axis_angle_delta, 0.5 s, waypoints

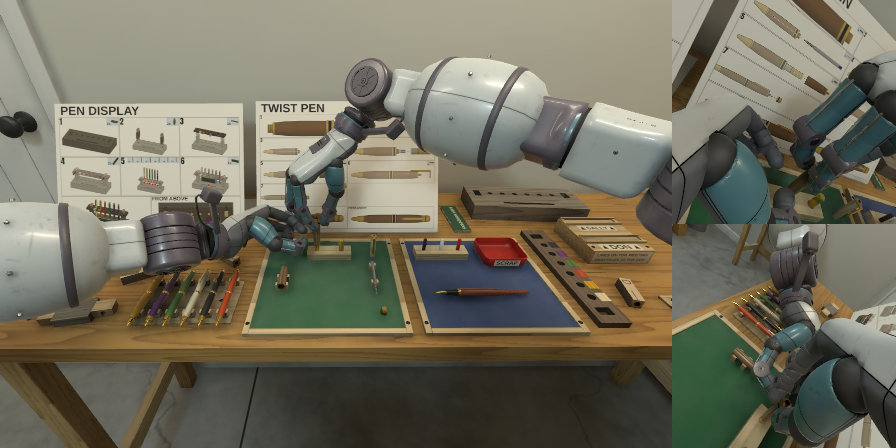R 809 36 91, 0 -2 -100, -24 97 -2, 3, tips 21 47 153, 34 69 155, 9 70 154. L 808 61 45, 8 -91 -41, -99 -13 10, 13, tips 24 -34 134, 26 -81 136, 8 -54 93. Base. Head 0 32. Camera 268 -1 421, 85 0 -53, 0 -100 0

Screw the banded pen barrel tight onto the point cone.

right position: -0.2 0.0 -0.3; rotation: 0.02 -0.02 -1.00 44.7; gripper: 0.0; thumb: 0.2 1.0 -0.3; index: -0.2 -0.4 -0.2; middle: 0.0 -0.5 -0.2
left position: 0.0 0.1 0.0; rotation: -0.92 0.38 0.08 0.1; gripper: 1.3; thumb: 0.0 0.0 0.0; index: 0.0 0.1 0.0; middle: 0.0 0.0 -0.1
base: 0.0 0.0 0.0
head: 0.0 0.1
